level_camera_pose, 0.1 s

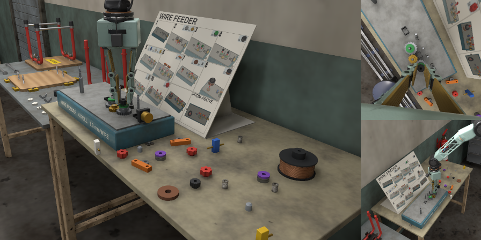R -182 358 1069, 0 100 0, 100 0 0, 24. Base. Camera 1308, 0 38 92, 100 -1 0
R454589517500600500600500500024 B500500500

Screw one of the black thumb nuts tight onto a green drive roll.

R454590517500600500596500472000
